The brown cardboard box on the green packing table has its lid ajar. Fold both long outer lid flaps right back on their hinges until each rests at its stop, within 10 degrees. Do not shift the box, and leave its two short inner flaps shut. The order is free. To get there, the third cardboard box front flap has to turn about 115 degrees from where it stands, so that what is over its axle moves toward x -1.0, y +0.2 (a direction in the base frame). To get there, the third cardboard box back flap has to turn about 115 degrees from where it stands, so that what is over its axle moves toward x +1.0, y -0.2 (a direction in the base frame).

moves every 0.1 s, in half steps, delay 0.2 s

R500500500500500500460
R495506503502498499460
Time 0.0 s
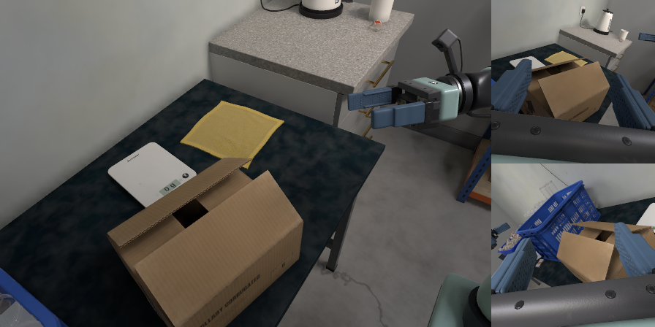C546 R540588363401507489492538592094e643550320 L463589271506507600600496494094e525552229

R485516505506494495460
R469532510512488492460
R457544516518480487460
R449556523523476484477
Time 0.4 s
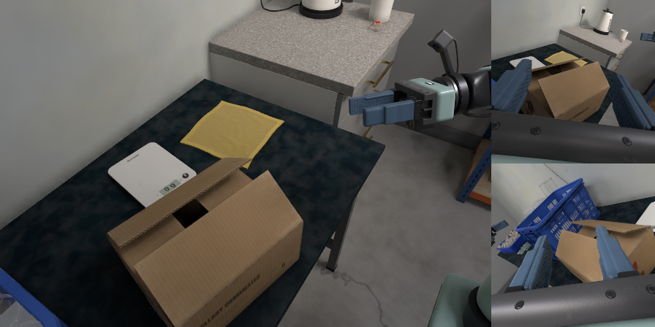C546 R539590363401509487491536593038e642550321 L463589271506507600600496494094e525552229

R446560526527474482500
R446562526527474482500
R448562525527472482500
R450564524526472481500
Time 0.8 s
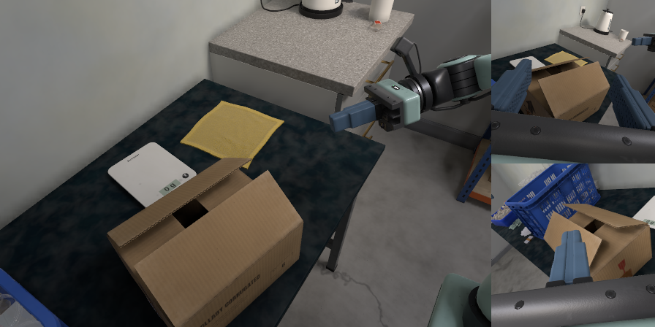C546 R528601368406522473478522595000e628548338 L463589271506507600600496494094e525552229

R451566524528472480500
R450570524529472482500
R449578523529472482500
R447588519525476483500
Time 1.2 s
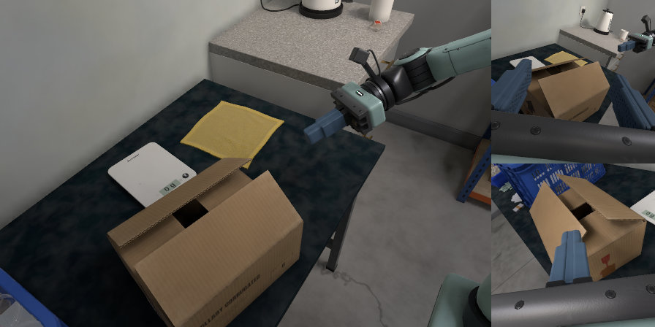C546 R520612372415538463464510593000e615550349 L463589271506507600600496494094e525552229

R448596512522480485500
R455588504517486489500
R468568498510490493500
R480542496
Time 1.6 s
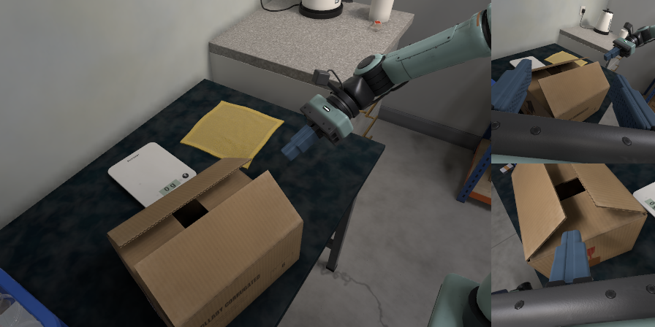C546 R510628375425551458452501588000e601555359 L463589272506507600600496494094e525552229

R492520497
hold
hold
R500500500
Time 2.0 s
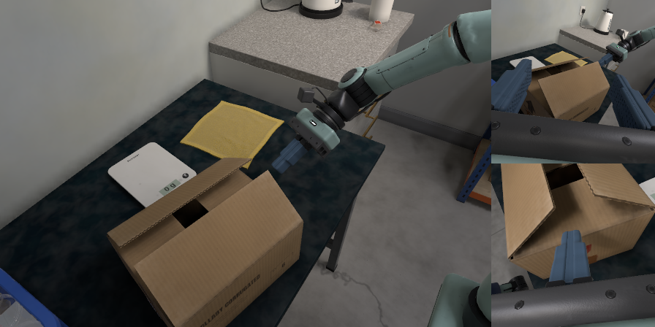C546 R508634374427553457450500586000e598557361 L463589271506507600600496494094e525552229

hold
R491504495
R476512487
R460520477
R448526470
R451518468
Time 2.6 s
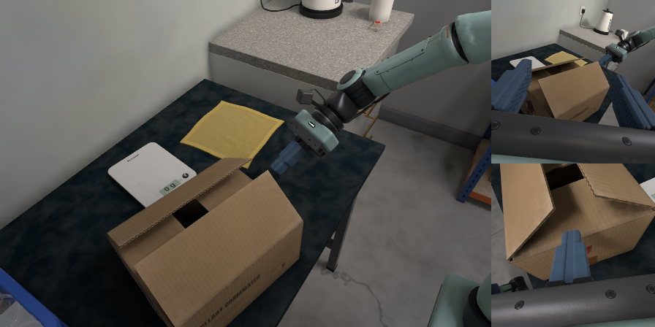C546 R506635373427553457450500587000e595558362 L463589271506507600600496494094e525552229

R466502472
R489482477502500499500
R507464477502498499500
R522450472
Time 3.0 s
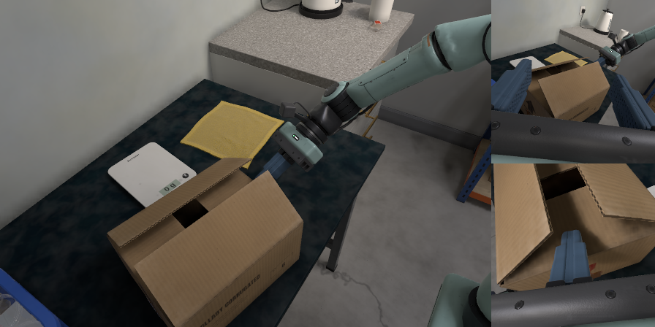C546 R498637368427553457450500587000e592559362 L463589272506507600600496494094e525552229

R533442466503496496500
R544440454502496495500
R554444442502494495500
R563454432502494495500
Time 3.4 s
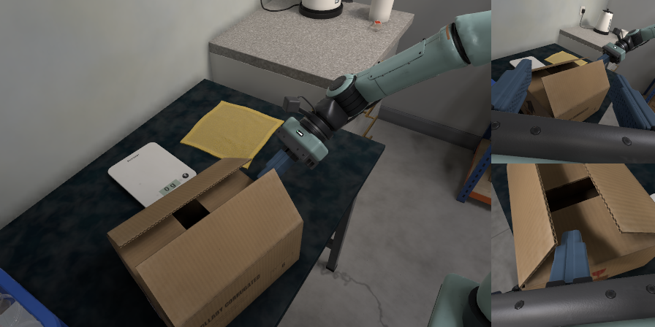C546 R502629362428555457449500586000e600554356 L463589272506507600600496494094e525552229

R569466427504494494500
R572484423504494494500
R572500420504494494500
R568516420504492494500
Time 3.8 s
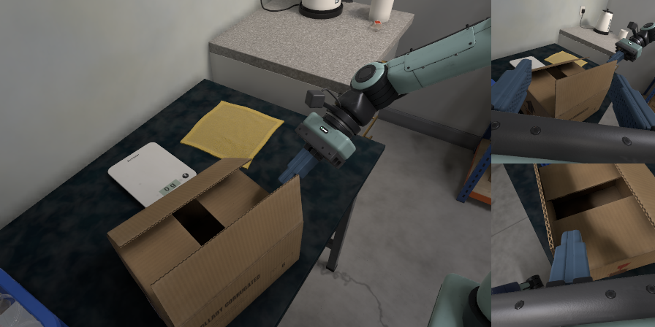C546 R513621351431558456446500584000e614549348 L463589272506507600600496494094e525552229

R565532424504492494500
R554538434504494494500
R541538451503496496500
R516524479501500497500
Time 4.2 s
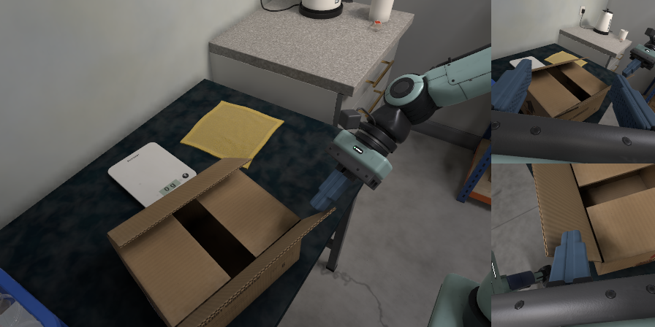C546 R525624337435561455443500582000e624548342 L463589271506507600600496494094e525552229

R490508507500506500500
R459500540498514501500
R435502567498522501500
R418512588499528503500
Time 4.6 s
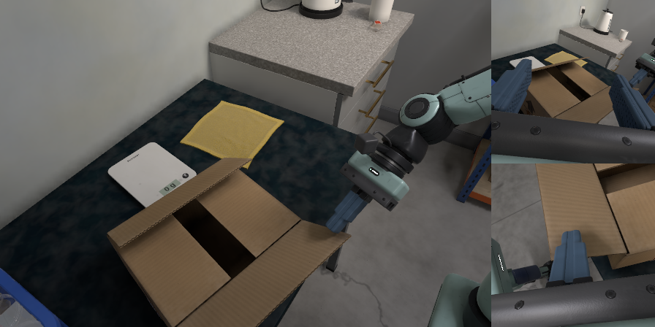C546 R527628334435562456444500583000e624548342 L463589271506507600600496494094e525552229

R410524599497532504500
R409532602498532505500
R409538602498534505500
R413538600500534504500
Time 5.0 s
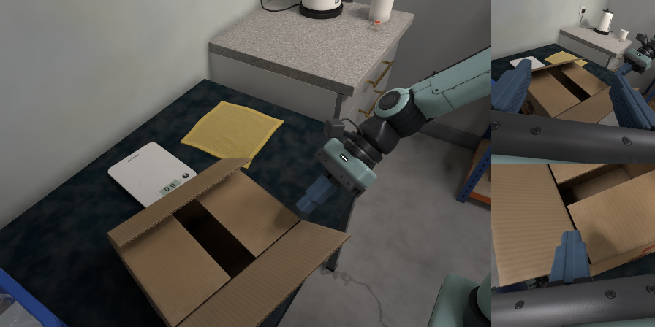C546 R515629346429561465456500590000e614549348 L463589271506507600600496494094e525552229

R416538597500532504500
R426522585500526504500
R441498566500520504500
R456468550
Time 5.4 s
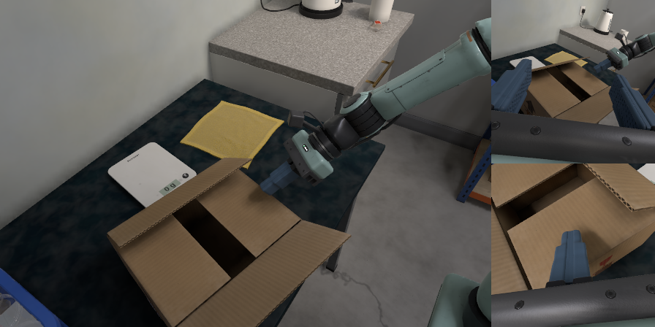C546 R498637366421559480476500597000e596555357 L463589271506507600600496494094e525552229

R466446539501508502500
R463432543501504502500
R454426551
R442434564499500503500
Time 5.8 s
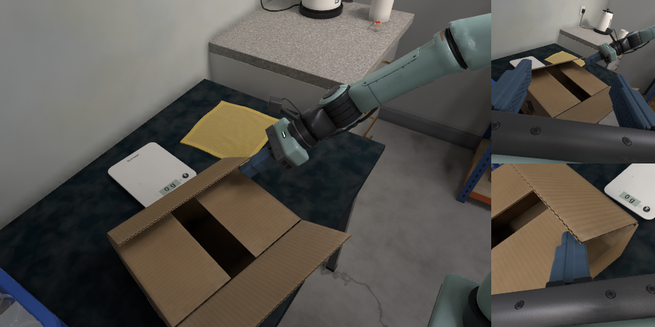C546 R491633374419557486483500599000e594556358 L463589271506507600600496494094e525552229

R432448575
R428470581499500503500
R426490585
R427512584
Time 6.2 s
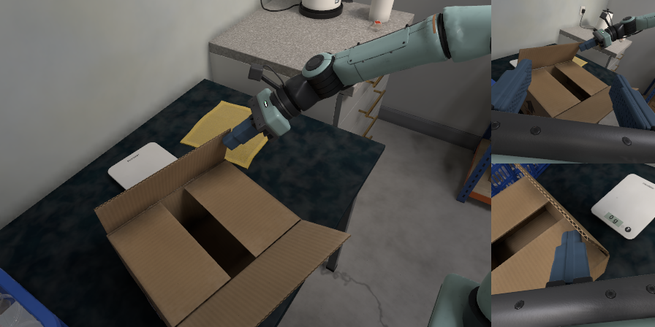C546 R479620386419556486483500599000e585560359 L463589271506507600600496494094e525552229

R428532581502500504500
R442542568
R457540550500502504500
R475528530
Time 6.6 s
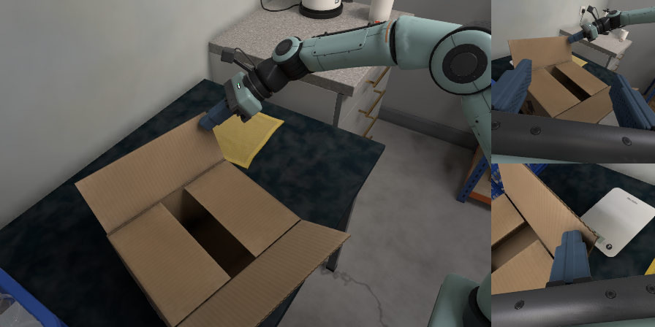C546 R468622399418556486483500599000e574569364 L463589271506507600600496494094e525552229

hold
hold
hold
hold
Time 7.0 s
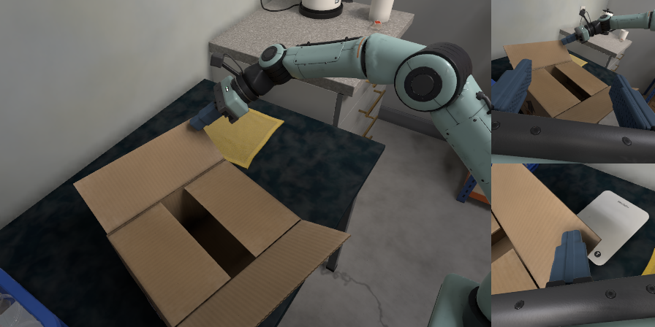C546 R462628406417555486484500599000e567578368 L463589271506507600600496494094e525552229

R508482494500498500540
R519462489500498500540
R540436483502498499540
R557424481501498497540
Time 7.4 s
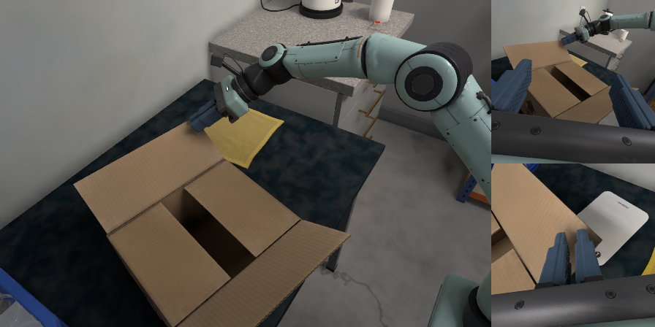C546 R463626405417554486483500599027e568577368 L463589272506507600600496494094e525552229

R575418486501498497540
R586420489501496497514
R593426495501496497500
R598430495498496496500
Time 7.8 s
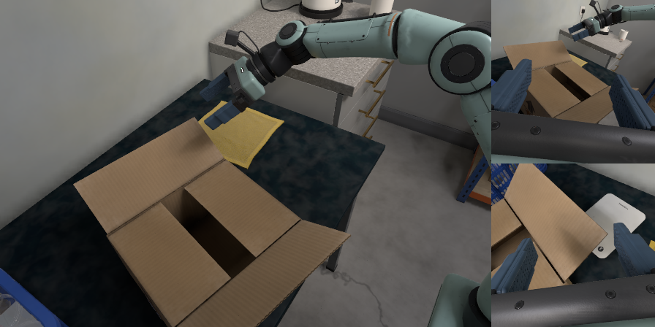C546 R473613402418555485482500598094e576568364 L463589271506507600600496494094e525552229

R600436496498496496500
R598442495
R583454497501498497500
R563468496
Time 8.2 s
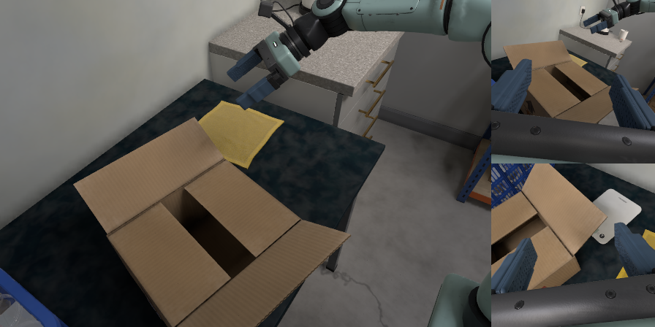C546 R493600401419557483480500598094e593557359 L463589271506507600600496494094e525552229

R536482496
R517492498500498500500
R504498500
hold
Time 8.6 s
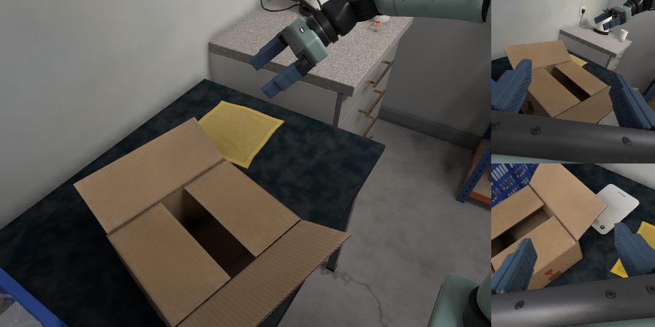C546 R501595401420557483479500598094e600554357 L463589271506507600600496494094e525552229

hold
hold
hold
hold
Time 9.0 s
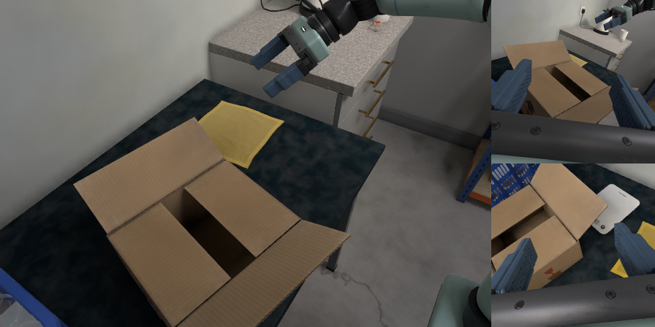C546 R501595401420557483479500598094e600554357 L463589271506507600600496494094e525552229

hold
hold
hold
hold
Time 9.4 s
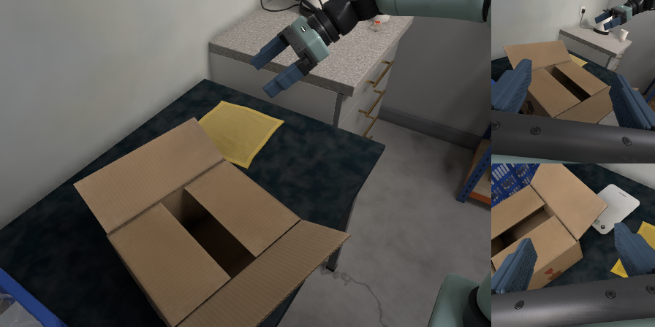C546 R501595401420557483479500598094e600554357 L463589271506507600600496494094e525552229

hold
hold
hold
hold
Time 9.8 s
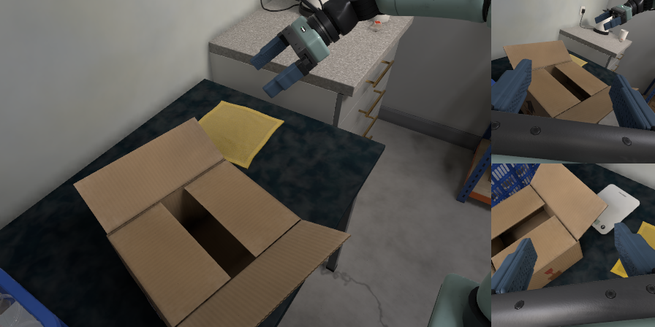C546 R501595401420557483479500598094e600554357 L463589271506507600600496494094e525552229

done
